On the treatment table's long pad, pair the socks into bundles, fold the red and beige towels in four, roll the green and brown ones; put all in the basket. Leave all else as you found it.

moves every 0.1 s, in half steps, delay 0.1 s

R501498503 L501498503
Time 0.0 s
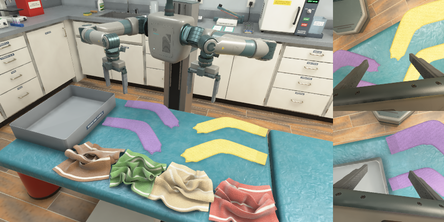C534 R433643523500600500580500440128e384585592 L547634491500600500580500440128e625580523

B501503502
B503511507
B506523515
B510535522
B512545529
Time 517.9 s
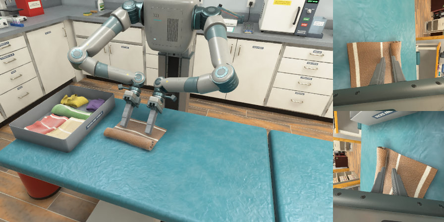C534 R448669472476565428520576561020e384603536 L480669458476565428479424439019e567597470

R498472496527500491500 L498474496527500491500
R501480498522500493500 L498478499520500494500
hold
R501494503
R499496502
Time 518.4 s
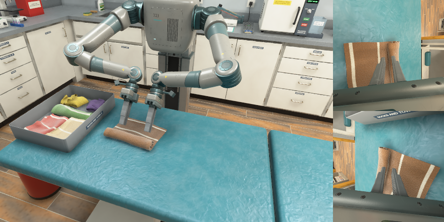C534 R447665471479575438524566572020e382596534 L480665458479575437476434429019e568589467

hold
hold
R498494499506502499515 L498496499507500497515
R499490497512502496500 L498492496513502494500
R498486492524502492500e495462485 L498486492524502492500e501456487
R498482489531504489500e495452482 L498482489531504489500
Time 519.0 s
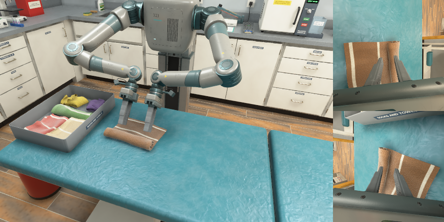C534 R447665471479577440525564573035e381594534 L480665457480577440475436427034e568588467

R496482488536504488500 L495480485535504490500
R497482486538504486500 L495480485536504488500
R495484485538504486500 L494484484538504486500
R496486483538504486500 L494486484538504486500
R495488482538504486500 L492488483539504487500
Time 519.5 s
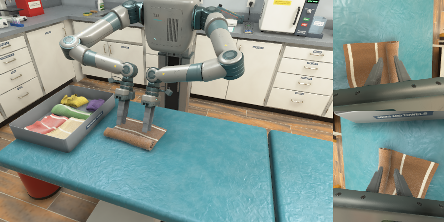C534 R446662468485590460531543585035e381586531 L479662454486590459469457416034e568577464

R495492482538504486500 L493492481539504487500
R496494481538502486500 L493494478538502489500
R494498480538502486500 L493496478536500488500
R494498477536500485500 L492500476538500486500
R492502476536500485500 L490500475538500486500
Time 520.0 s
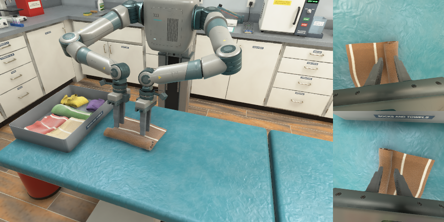C534 R445661464493599485536517592035e384581527 L478661450494599484464483408034e564572463

R493502474536500485500 L490504475538500486500
R491506473538500486500 L489504474536500488500
R493510474535500487500 L491510473535500487500
R493520474532500487500 L491518473534500488500
R493540478526500489500 L491538477527500491500
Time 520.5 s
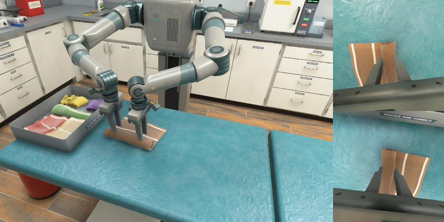C534 R443662459504599511536489593035e392581521 L476662444504599510464511407034e551574464

R495556482520500491500 L494558484519500493500
R497560493512500496500 L498562492510500495500
R502552501 L502554501e460532517
R502534504 L502534504
hold
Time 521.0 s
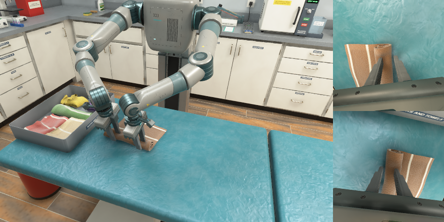C534 R442672455510596524535474590035e403587516 L474672441509597524465526410034e538582468

hold
L501504503
hold
hold
R500504504499500502495 L501502503500500500495
